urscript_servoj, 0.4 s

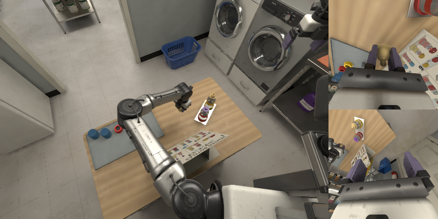R joints 129 15 -121 54 -50 99 -149, 622 -163 584, 0 0 -100, 0 -100 0, 94. L joints 87 47 -108 96 86 -71 14, 536 271 163, 0 0 -100, -59 -81 0, 29. Torso joints 552. Base. Camera 47 287 1002, 48 10 -87, 13 -99 -4
servoj([2.2475, 0.2705, -2.1054, 0.9445, -0.8704, 1.7199, -2.5936]) # right
rq_move(0) # right
servoj([1.5210, 0.8184, -1.8802, 1.6836, 1.4929, -1.2305, 0.2505]) # left
rq_move(176) # left
set_torso([0.552])
set_base([0.000, 0.000, 0.0000])

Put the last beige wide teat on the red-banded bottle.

servoj([1.5506, 0.6260, -1.8361, 1.6467, 1.5316, -1.2928, 0.3945]) # left
rq_move(254) # left
set_base([0.000, 0.000, 0.0004])
